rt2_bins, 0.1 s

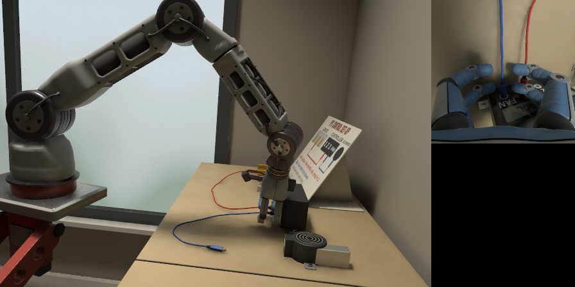R 502 -557 22, 33 16 -93, 92 19 35, 28, tips 19 -23 131, 18 22 131, -18 22 131, -18 -22 131. Base. Camera -463 -705 403, 93 30 -19, 32 -95 6

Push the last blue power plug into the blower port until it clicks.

0 128 128 128 128 128 128 203 129 128 128 128 128 128 128 128 128 128 128 128 128 128 128
